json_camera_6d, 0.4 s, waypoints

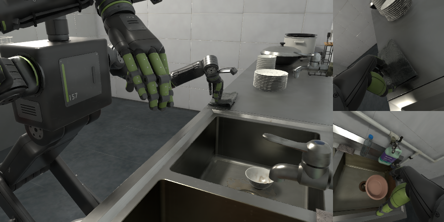R -36 -33 480, 1 93 35, 61 27 -74, 96, tips 15 -12 123, 21 106 124, 4 106 125, -13 107 122, -28 104 102. L 256 -64 1333, 3 92 39, -41 37 -83, 31, tips 16 -24 124, 21 -70 125, 4 -71 125, -13 -69 122, -28 -71 110. Camera 1248, -1 -93 -35
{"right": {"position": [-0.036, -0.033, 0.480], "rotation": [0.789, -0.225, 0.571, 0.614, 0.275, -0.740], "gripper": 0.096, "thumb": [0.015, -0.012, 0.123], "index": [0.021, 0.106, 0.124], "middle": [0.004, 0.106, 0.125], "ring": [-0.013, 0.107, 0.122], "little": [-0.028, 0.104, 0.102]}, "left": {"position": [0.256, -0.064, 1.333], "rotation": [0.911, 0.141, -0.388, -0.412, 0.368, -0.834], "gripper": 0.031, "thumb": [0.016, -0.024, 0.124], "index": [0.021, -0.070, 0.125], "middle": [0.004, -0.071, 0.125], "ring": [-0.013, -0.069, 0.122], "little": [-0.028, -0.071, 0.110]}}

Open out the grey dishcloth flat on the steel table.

{"right": {"position": [-0.036, -0.032, 0.480], "rotation": [0.789, -0.226, 0.571, 0.614, 0.275, -0.740], "gripper": 0.096, "thumb": [0.015, -0.012, 0.123], "index": [0.021, 0.106, 0.124], "middle": [0.004, 0.106, 0.125], "ring": [-0.013, 0.107, 0.122], "little": [-0.028, 0.104, 0.102]}, "left": {"position": [0.272, -0.099, 1.324], "rotation": [0.795, 0.217, -0.566, -0.606, 0.319, -0.729], "gripper": 0.025, "thumb": [0.015, -0.025, 0.125], "index": [0.021, -0.069, 0.126], "middle": [0.004, -0.069, 0.126], "ring": [-0.013, -0.070, 0.122], "little": [-0.028, -0.072, 0.109]}}
